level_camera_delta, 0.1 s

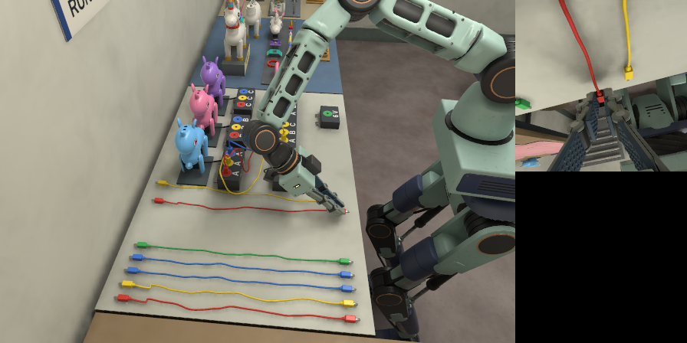R 200 704 598, 69 72 -8, 11 0 99, 11. Base. Camera 749, 0 70 72, 100 -1 0

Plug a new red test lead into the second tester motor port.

R505447506500496506489 B500500500
